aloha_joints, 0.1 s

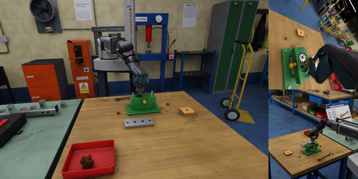R joints -28 90 42 13 -54 -38, 587 328 127, 15 -9 -99, 53 84 0, 0, tips 18 37 104, 19 59 103, 7 33 70, -8 29 65, -17 31 57. Torso joints 709. Base. Camera 1295 414 394, -92 -15 -36, -15 99 -2
[-0.485, 1.567, 0.042, 0.228, -0.937, -0.655, 0.00, 0.018, 0.037, 0.104, 0.019, 0.059, 0.103, 0.007, 0.033, 0.070, -0.008, 0.029, 0.065, -0.017, 0.031, 0.057, 0.709, 0.000, 0.000, 0.000]

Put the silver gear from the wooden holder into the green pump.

[-0.478, 1.550, 0.041, 0.227, -0.928, -0.661, 0.00, 0.018, 0.043, 0.100, 0.020, 0.054, 0.101, 0.007, 0.032, 0.071, -0.008, 0.028, 0.064, -0.016, 0.031, 0.057, 0.709, 0.000, 0.000, 0.000]
